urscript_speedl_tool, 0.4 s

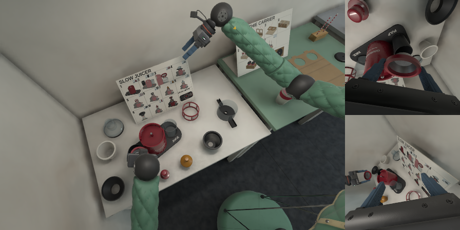R 31 578 640, -71 66 -25, 0 36 93, 91. L -186 760 199, -34 85 40, -94 -35 -5, 82. Base. Camera 972, -4 88 47, 100 5 0

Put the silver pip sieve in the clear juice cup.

speedl(in_tool([0.000, 0.001, 0.000, 0.00, 0.00, 0.00]), a=5) # right
rq_move(43) # right
speedl(in_tool([-0.207, -0.114, 0.019, 0.49, 0.10, 0.34]), a=5) # left
rq_move(73) # left
set_base([0.000, 0.000, 0.000])
